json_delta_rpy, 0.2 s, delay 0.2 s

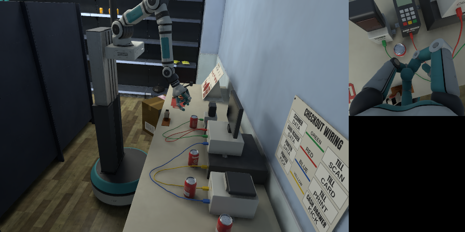R 544 -244 178, 55 -14 -83, -80 -38 -46, 40, tips 0 14 122, 19 -10 106, 29 39 147, 13 -18 89, -46 -15 147. Base. Camera 533 -1520 760, -5 88 -46, 100 8 5

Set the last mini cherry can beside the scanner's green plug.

{"arm": {"position": {"x": -28.2, "y": -19.4, "z": 24.3}, "rotation": {"roll": -2.3, "pitch": -6.7, "yaw": -1.4}}}
